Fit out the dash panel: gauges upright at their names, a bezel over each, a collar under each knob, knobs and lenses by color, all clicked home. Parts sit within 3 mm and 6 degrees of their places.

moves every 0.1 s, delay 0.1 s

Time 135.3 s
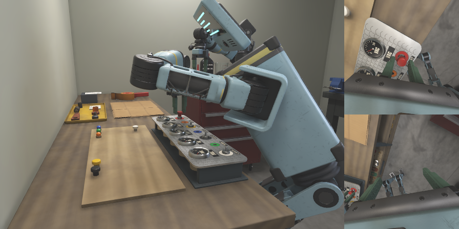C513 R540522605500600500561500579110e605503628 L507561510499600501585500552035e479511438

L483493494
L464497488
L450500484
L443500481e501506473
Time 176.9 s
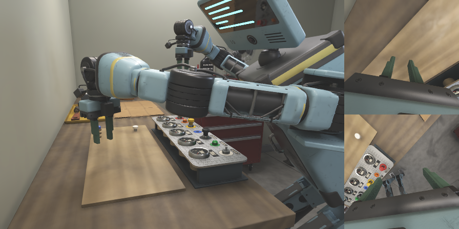C513 R512522538500600500530500595110e565502582 L445564419500600501566499575035e509518377

L495506497
L499503500
hold
hold
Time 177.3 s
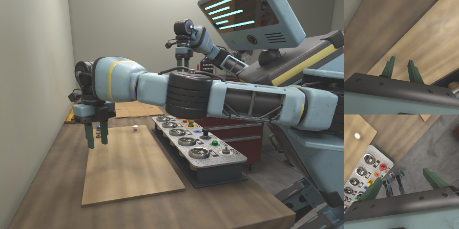C513 R512522538500600500530500595110e565502582 L442566418500600501566500575035e508520379

hold
B500499500
B501497500
B503493500
B505489500
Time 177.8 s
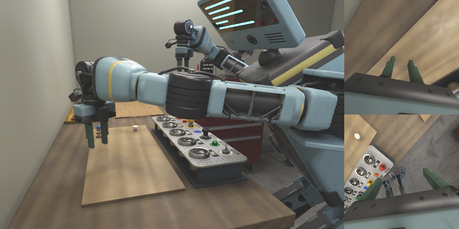C513 R512522538500600500530500595110e565502583 L442566419499600501566500575035e508520380

B506485500
B507482500
B508479500
B510476500
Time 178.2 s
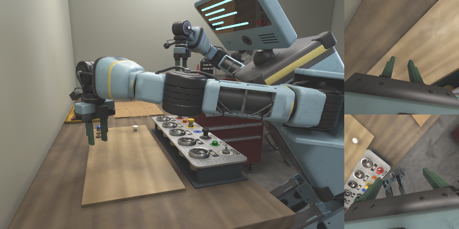C513 R510522546500600500530500595110e563502589 L440566426499600501566500575035e506520386

B511473500
B512470500
B513468500
B514466501
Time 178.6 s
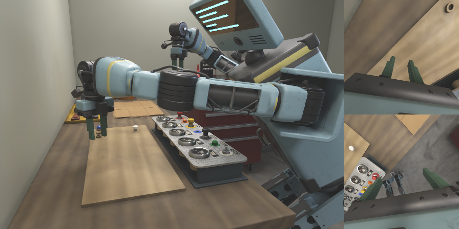C513 R506522558500600500530500595110e559502601 L436566439499600501566500575035e503520398

B514465501
B514464500
B515463500
B515462500
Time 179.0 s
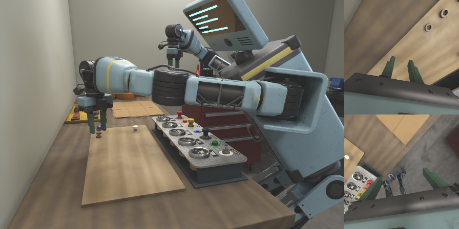C513 R501522575500600500530500596110e554502617 L431566455499600501566500575035e498520414

B515462500
B515462500
B515463500
B515464500
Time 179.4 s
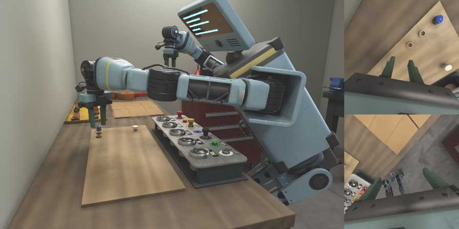C513 R496522592500600500530500596110e549502635 L426566472499600501566500575035e493520431

B514465500
B513467501
B512469501
B512471500
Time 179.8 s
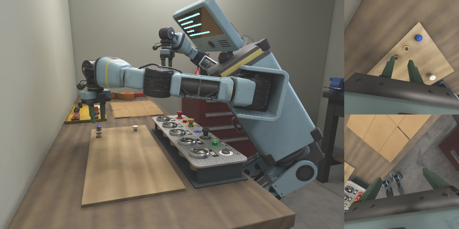C513 R491522608500600500529500596110e544502651 L421566488499600501565500576035e488520447

B511474500
B509477500
B508480500
B507483500
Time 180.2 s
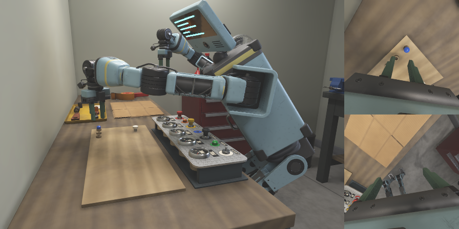C513 R487522619500600500529500596110e540502663 L417567500499600501565500576035e484520459

B505486500
B504490500
B503494500
hold
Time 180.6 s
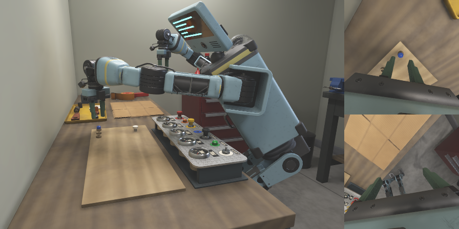C513 R485522625500600500529500596110e538502669 L416566505499600501565500576035e482520466

hold
hold
hold
hold
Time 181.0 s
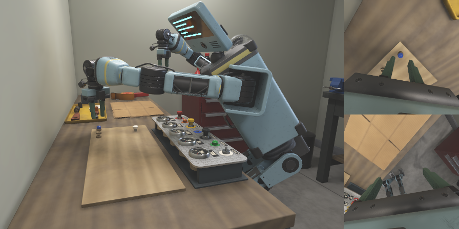C513 R485522625500600500529500596110e538502670 L416566505499600501565500576035e482520467

L500508499
L500515497499500500500
L500515497
L500510499
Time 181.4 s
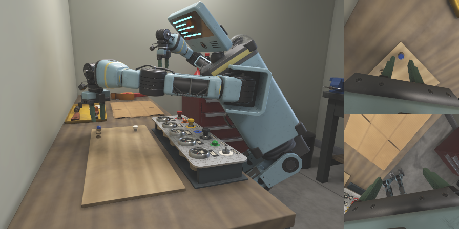C513 R485522625500600500529500596110e538502670 L416571505499600500566500576035e482522466

L500505500
hold
hold
hold
L501506500
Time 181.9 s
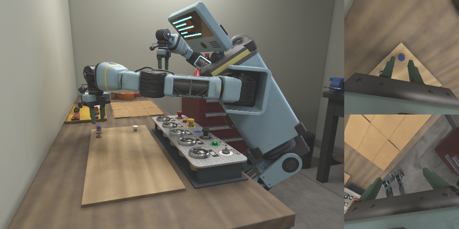C513 R485522625500600500529500596110e538502670 L416572504499600500565501576035e482523465

L501511500
L500514499
L500513499
L500509500
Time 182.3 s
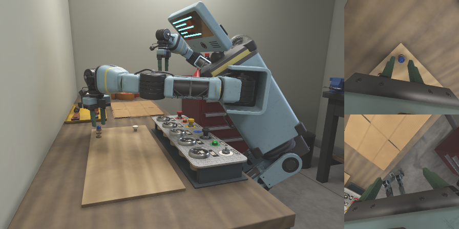C513 R485522625500600500529500596110e538502670 L416577504499600500566500576035e482526464

L500504500
hold
L500500500500500500465
hold
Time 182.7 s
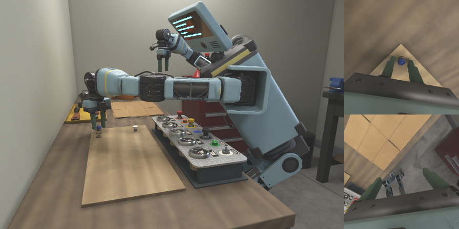C513 R485522625500600500529500596110e538502670 L416579504499600500566501575035e482527464

hold
hold
hold
hold
L501487499
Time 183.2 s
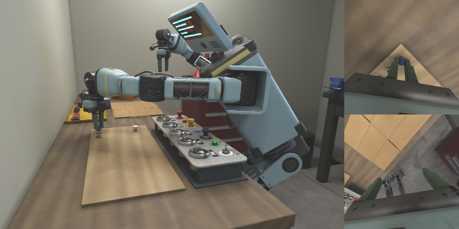C513 R485522625500600500529500596110e538502670 L416579504499600500566501575017e482527464

L503473499
L514461495e503478485
L527455491
L540456487500500499500
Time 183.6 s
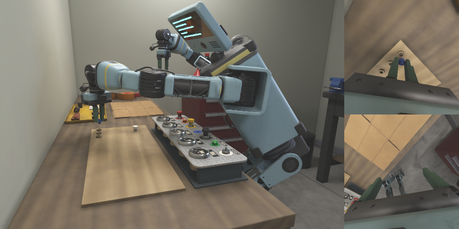C513 R485522625500600500529500596110e538502670 L420566503499600500565501576017e483519457

L548462485
L552479483499500499500e518492455
L553494483e520497456
L553502483e520503460
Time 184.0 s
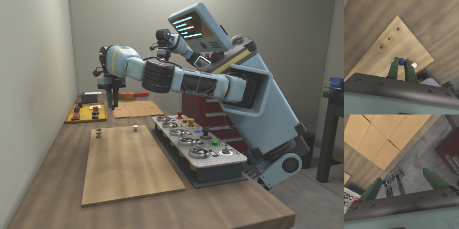C513 R485522625500600500529500596110e538502670 L438553497498600499565501576017e489515442

L552505483e521505463
L552505483e522504466
L548504485e521503471
L536504489
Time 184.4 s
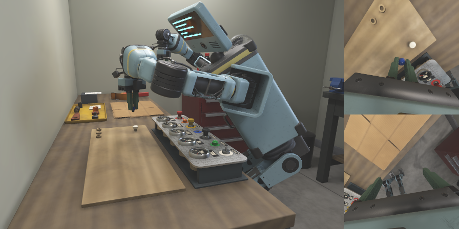C513 R485522625500600500529500596110e538502670 L460554490499600499565501576017e498516426

L522504493
L510504497
L503502499
hold
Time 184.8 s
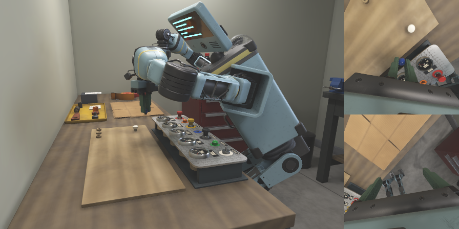C513 R485522625500600500529500596110e538502670 L471556487499600500565501576017e503517419

hold
hold
B499499503
B498496513
B495492527
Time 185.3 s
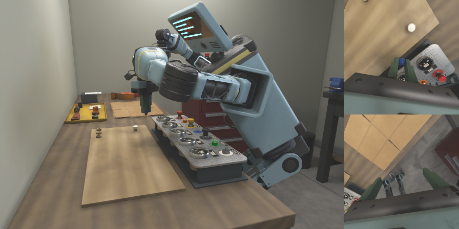C513 R485522625500600500529500596110e538502670 L472556486500600500565501576017e504517419

B493487541
B491483553
B489480562
L500500501 B488478568
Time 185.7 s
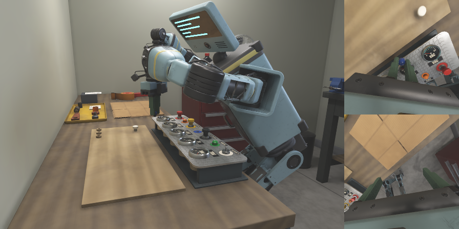C513 R477522615500600500515500599110e525502668 L484556476500600500554501584017e521517415

B488477571
B489477571
B489478568
B490480563
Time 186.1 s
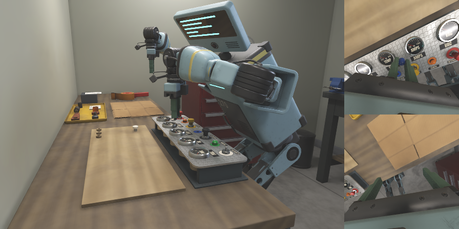C513 R468522599500600500494500600110e504502661 L505556465499600499534501594017e554517413

B491483554
B493486543
B495491530
B497495516
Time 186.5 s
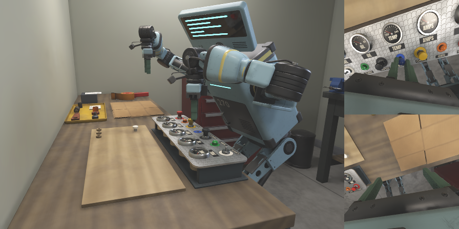C513 R464522586500600500477500597110e487502651 L522556459500600499519501598017e583517417

hold
hold
hold
hold
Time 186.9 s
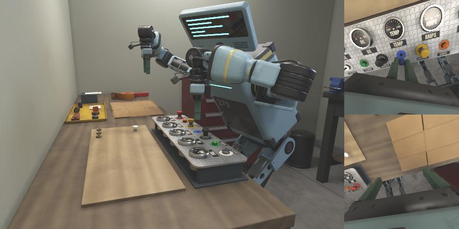C513 R464522585500600500477500597110e486502650 L522556459500600499518501598017e584517417

hold
L500509501
L499518501500501501500
L499517500
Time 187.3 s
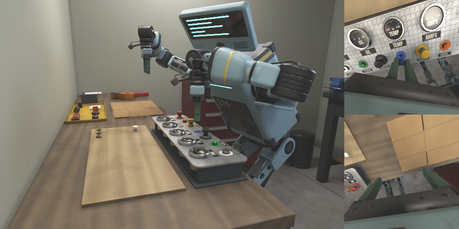C513 R464522585500600500477500597110e487502650 L522558459500600499518501598017e584518417

L499512500
hold
L500502501
hold
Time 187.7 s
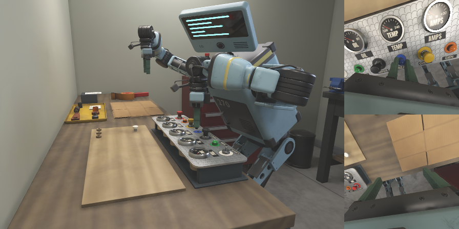C513 R464522585500600500477500597110e487502650 L522563459499600499519501598017e584521416

L500501500
hold
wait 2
L502502498
L503505497501500500500
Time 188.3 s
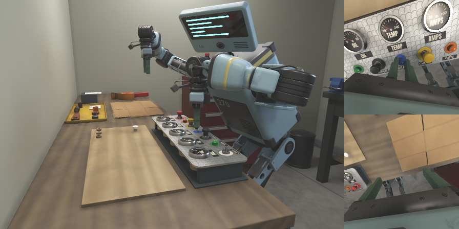C513 R464522585500600500477500597110e487502650 L522563459499600499519501598017e584521416

L503508498
L501508499
L500508500
L500509500
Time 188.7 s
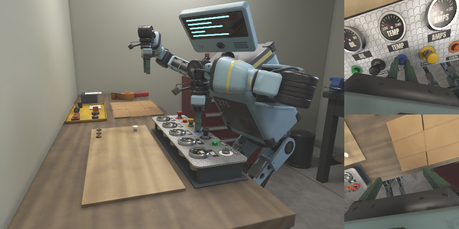C513 R464522585500600500477500597110e487502650 L523566459499600500519500598017e586522416

L500510500
L500514500
L500515500
hold
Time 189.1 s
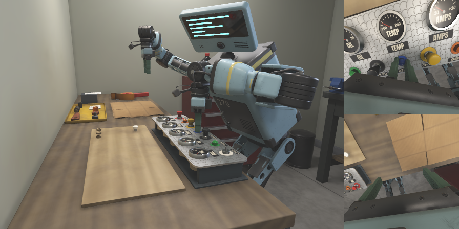C513 R464522585500600500477500597110e487502650 L523567459498600500519501598017e586523416

hold
L500508500
L500502500
L500500500
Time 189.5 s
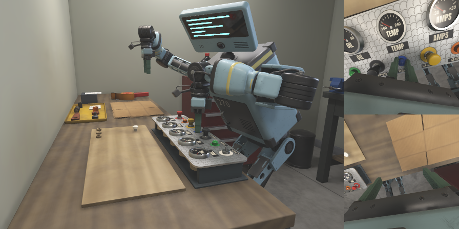C513 R464522585500600500477500597110e487502650 L523568459498600500519501598017e586523416

L500499500
hold
hold
L500499500500500499511
hold
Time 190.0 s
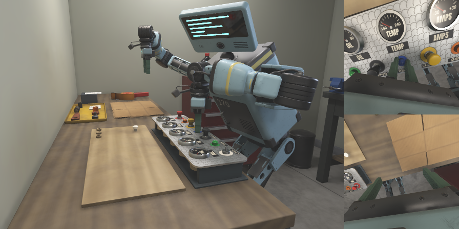C513 R464522585500600500477500597110e487502650 L523568459499600500519500598017e586523416

L500499500
hold
L500494500
L499482501e498489501
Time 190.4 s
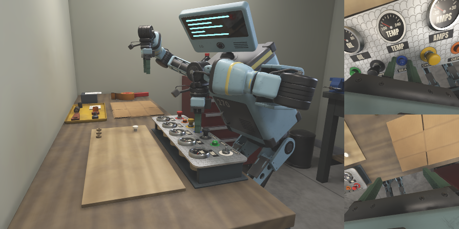C513 R464522585500600500477500597110e487502650 L523567459500600500519500598028e586523416

L492477506e490486505
L480480514500501500500e475488510
L467487522500501500513e462490516
L457493529e454492522
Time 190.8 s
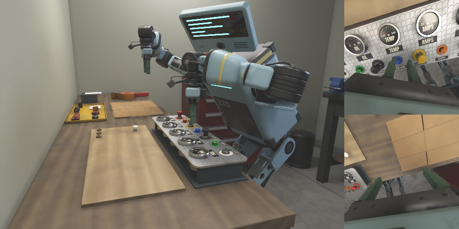C513 R464522585500600500477500597110e487502650 L517558463499600500520500598028e580519418

L452499532e450494528
L450501533499501500500e452495532
L450502534
L450504534500501501500
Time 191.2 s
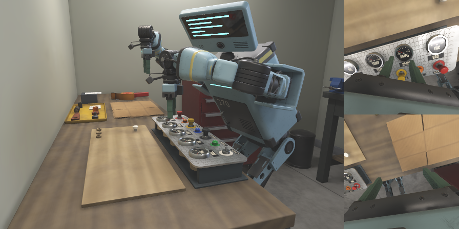C513 R464522585500600500477500597110e487502650 L496558477500600499520500598041e559515430

L450507534
L450513534500501501500
L451518533e465507550
L451520532500501501500e468508555
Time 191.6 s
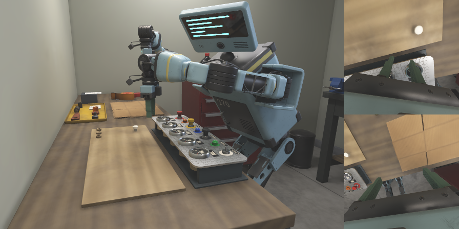C513 R464522585500600500477500597110e487502650 L474562492500600500522500598041e540517449

L459519527e475507551
L472518519
L484514509
L494511503
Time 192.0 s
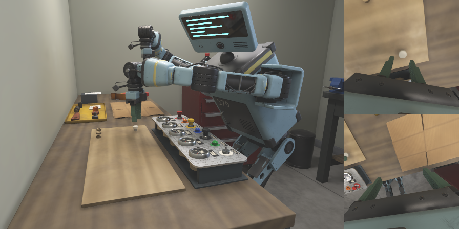C513 R464522585500600500477500597110e486502650 L459570502500600500522500597041e529520471

L498506500
hold
hold
hold
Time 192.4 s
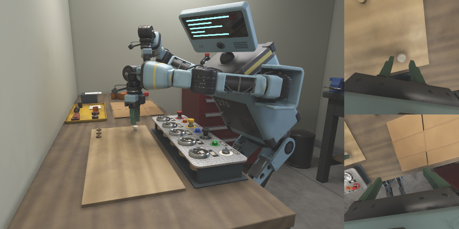C513 R464522585500600500477500597110e486502650 L458572503499600500522501597041e529522473

L499506499
L499512500
L499515500
L499514500
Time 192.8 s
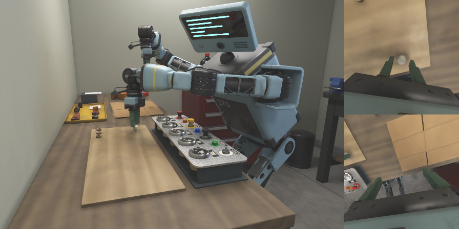C513 R464522585500600500477500597110e487502650 L457575503499600500522501597041e528523473

L500510500
hold
L500501500
L500500500500500500460
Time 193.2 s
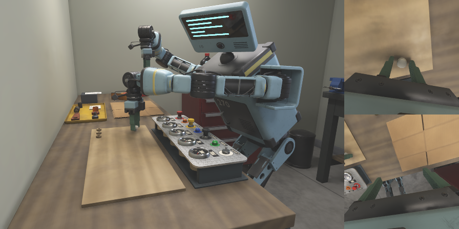C513 R464522585500600500477500597110e487502650 L457579503499600500522501597041e528526473

L500500500500500500460
L500500500500500500465
hold
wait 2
L501487499
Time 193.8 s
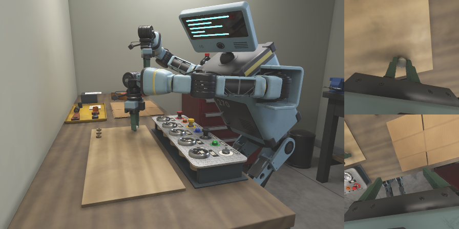C513 R464522585500600500477500597110e487502650 L457579503499600500522501597024e528526473

L503473496
L512461486
L523456474e515475465
L532460462e523477454
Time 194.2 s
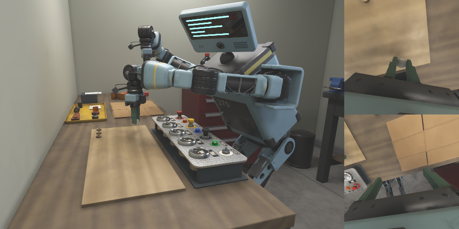C513 R464522585500600500477500597110e487502650 L460568500499600499522501597024e530521469

L539470455500501499500e530486448
L541484452e535495447
L541496452e537500451
L540501453e540503455
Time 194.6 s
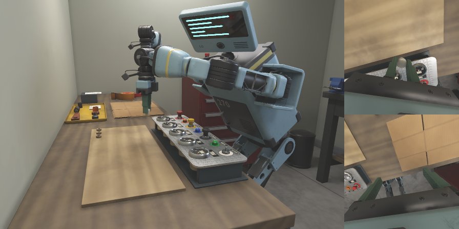C513 R464522585500600500477500597110e487502650 L475555481499600499523501597024e543514447

L541501453e543503459
L541501452
L540501453
L540501453
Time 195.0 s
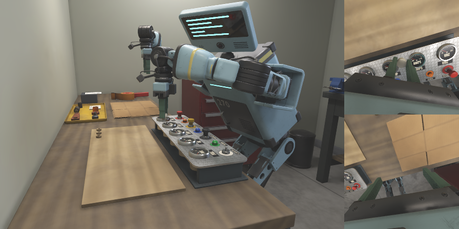C513 R464522585500600500477500597110e487502650 L496555458499600499523501597024e567516425

L540500453e548505476
L540500452e548504480
L539501453e548504484
L540502453
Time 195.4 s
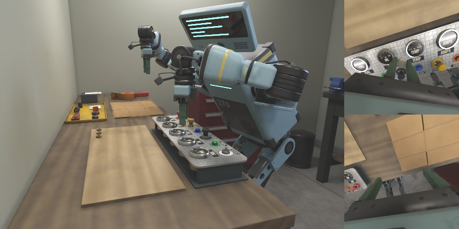C513 R464522585500600500477500597110e486502650 L511555440499600499523501597024e583518417

L540503453500500500500
L539505454
L536504456
L528503467
